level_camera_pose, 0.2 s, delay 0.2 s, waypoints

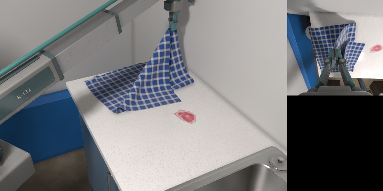R 140 557 1348, 0 100 0, 52 0 -85, 2. Base. Camera 1726, 0 58 82, 100 -1 0
R535639587500600500552500415002 B500500500

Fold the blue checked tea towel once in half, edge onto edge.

R527652599500600500552500415000
